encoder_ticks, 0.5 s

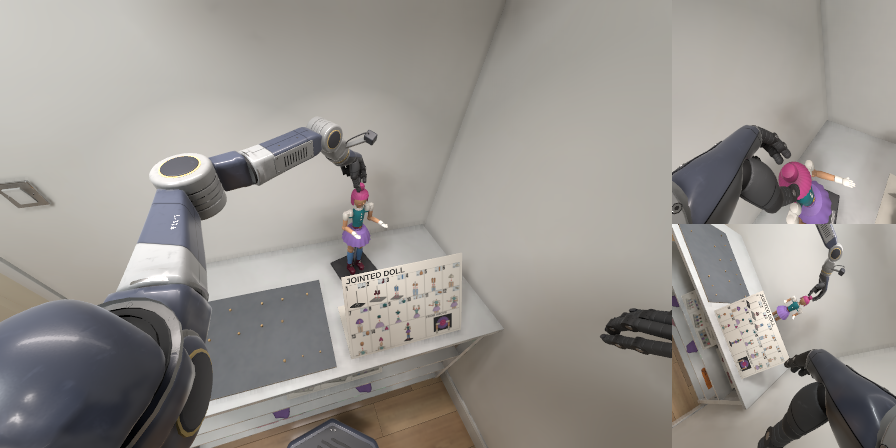R joints 91 65 -45 114 98 -101 -49, 359 -364 493, 30 -17 -94, 51 86 0, 96, tips 15 -12 123, 21 106 124, 4 106 125, -13 107 122, -28 104 102. L joints 31 96 -91 54 90 -52 35, 719 182 453, 3 -30 -95, -100 -9 -1, 37, tips 15 -21 125, 24 -73 126, 6 -72 125, -10 -41 60, -21 -39 54. Torso joints 722. Base. Camera 112 29 849, 68 27 -68, 36 -93 0
3087,2790,1538,3343,3160,903,1486,96,15,-12,123,21,106,124,4,106,125,-13,107,122,-28,104,102,2404,3139,1017,2659,3074,1452,2450,37,15,-21,125,24,-73,126,6,-72,125,-10,-41,60,-21,-39,54,722,0,0,2048

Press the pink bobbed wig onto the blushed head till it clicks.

3087,2792,1540,3343,3162,902,1487,96,15,-12,123,21,106,124,4,106,125,-13,107,122,-28,104,102,2407,3169,1007,2678,3093,1444,2468,37,15,-20,125,24,-73,126,6,-72,125,-10,-41,65,-21,-39,58,721,0,0,2048
